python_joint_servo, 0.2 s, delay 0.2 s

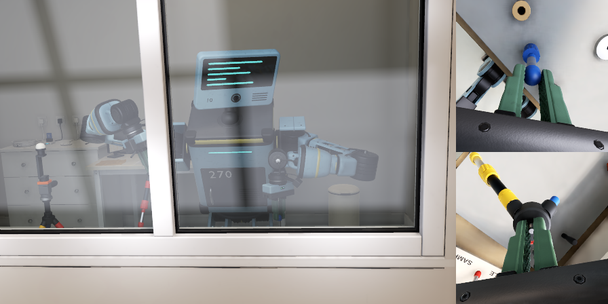R joints 153 58 -98 104 -55 88 82, 472 -242 312, 0 36 -93, 54 79 30, 6. L joints 108 51 -77 139 83 -98 128, 357 187 103, 3 0 -100, 66 -75 2, 18. Torso joints 329. Base. Camera 2051 221 643, -98 -12 -17, -11 99 -4
right.servo_j([2.675, 1.004, -1.704, 1.818, -0.966, 1.539, 1.429])
right.gripper.move(0.006)
left.servo_j([1.886, 0.882, -1.346, 2.426, 1.457, -1.707, 2.234])
left.gripper.move(0.018)
torso.move(0.329)
base.move(0.000, 0.000, 0.000)

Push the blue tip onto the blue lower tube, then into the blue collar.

right.servo_j([2.678, 1.004, -1.702, 1.817, -0.964, 1.541, 1.430])
right.gripper.move(0.000)
left.servo_j([1.899, 0.885, -1.369, 2.427, 1.455, -1.691, 2.235])
left.gripper.move(0.038)
torso.move(0.328)
